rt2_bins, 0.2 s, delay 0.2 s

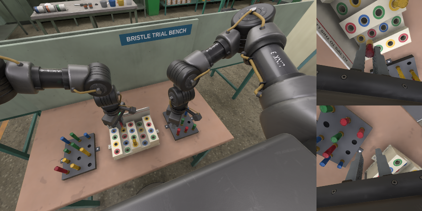R 386 -206 154, 0 0 -100, -75 66 0, 27. L 474 46 146, -1 0 -100, -77 64 0, 15. Base. Camera 122 -25 689, 58 -21 -79, -34 -94 0

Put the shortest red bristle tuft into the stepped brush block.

0 127 95 116 128 128 128 193 126 93 126 128 128 128 254 128 128 128
